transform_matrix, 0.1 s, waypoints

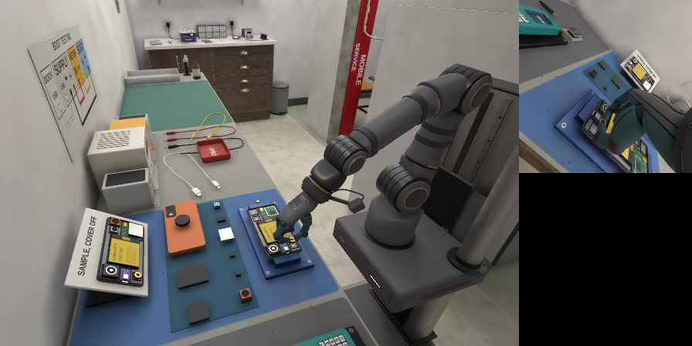R 407 68 41, 0 0 -100, 100 0 0, 3, tips 15 27 91, 15 48 91, 6 37 55. Base. Camera 616 469 503, -27 -80 -54, -95 32 1
matrix: 0.001 1.000 0.004 0.407 1.000 -0.001 0.001 0.068 0.001 0.004 -1.000 0.041; gripper: 0.003; thumb: 0.015 0.027 0.091; index: 0.015 0.048 0.091; middle: 0.006 0.037 0.055
base: 0.000 0.000 0.000

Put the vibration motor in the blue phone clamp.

matrix: -0.005 1.000 0.001 0.400 1.000 0.005 0.002 0.067 0.002 0.001 -1.000 0.040; gripper: 0.000; thumb: 0.015 0.029 0.089; index: 0.016 0.044 0.090
